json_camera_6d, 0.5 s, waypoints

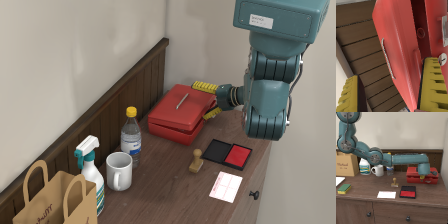R 106 -39 1963, -84 9 53, 34 86 38, 92. Base. Camera 1995, 5 -82 -57
{"arm": {"position": [0.106, -0.039, 1.963], "rotation": [0.417, -0.500, 0.759, 0.335, 0.861, 0.383], "gripper": 0.092}, "base": [0.000, 0.000, 0.000]}

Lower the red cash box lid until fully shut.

{"arm": {"position": [0.126, -0.021, 1.969], "rotation": [0.418, -0.499, 0.759, 0.337, 0.861, 0.381], "gripper": 0.092}, "base": [0.000, 0.000, 0.000]}
